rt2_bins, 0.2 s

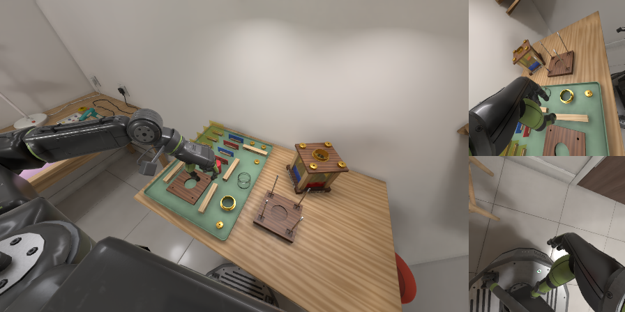R -64 -311 445, 37 52 -77, -37 -67 -64, 96, tips 15 -12 123, 21 106 124, 4 106 125, -13 107 122, -28 104 102. L 327 203 1013, 0 0 -100, -41 91 0, 18, tips 15 -24 124, 15 -70 125, 6 -43 74, -10 -40 66, -21 -39 60. Base. Head 19 48. Camera 93 26 1425, 63 22 -74, 32 -95 0

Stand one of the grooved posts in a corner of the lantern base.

0 128 128 128 128 128 128 0 128 128 128 128 128 128 128 128 128 128 128 128 128 128 128 117 131 104 128 128 99 207 128 128 128 128 128 128 128 128 128 128 128 128 128 128 128 128 128 128 128 128
